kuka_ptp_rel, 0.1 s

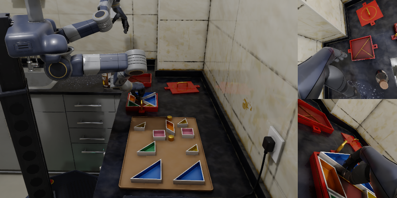R joints 12 87 -128 97 6 -53 114, 521 37 39, 34 13 -93, 85 37 36, 0, tips 15 41 124, 23 54 125, 6 53 125, -10 43 56, -22 42 51. L joints -6 111 68 58 -84 -111 -52, 515 379 382, -38 0 -93, -93 0 38, 96, tips 15 12 123, 21 -106 124, 4 -106 125, -13 -107 122, -28 -104 102. Torso joints 553. Base. Camera 26 -1188 684, 37 81 -45, 91 -41 0

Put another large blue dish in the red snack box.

R: PTP_REL {A1 -0.01, A2 -0.56, A3 -0.13, A4 -0.46, A5 -0.51, A6 0.11, A7 0.10}
